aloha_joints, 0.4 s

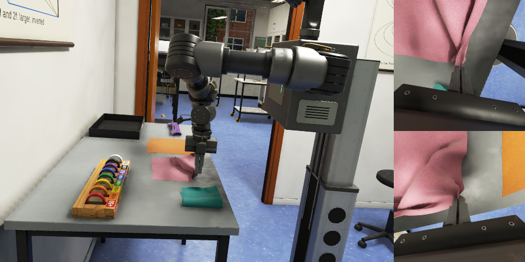R joints 95 16 -124 123 -60 -12 9, 389 -149 48, 0 0 -100, 5 -100 0, 2. L joints 94 0 -119 114 -62 -8 114, 380 38 48, 0 0 -100, -100 -5 0, 2. Torso joints 801. Base. Camera 406 1113 464, -1 -97 -25, -100 -1 9
[1.633, -0.006, -2.074, 1.984, -1.081, -0.137, 1.989, 0.01, 1.661, 0.287, -2.160, 2.142, -1.041, -0.212, 0.151, 0.02, 0.801, 0.000, 0.000, 0.000]

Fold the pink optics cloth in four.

[1.588, -0.028, -2.093, 2.008, -1.083, -0.196, 2.032, 0.00, 1.615, 0.273, -2.178, 2.175, -1.041, -0.283, 0.192, 0.00, 0.802, 0.000, 0.000, 0.000]
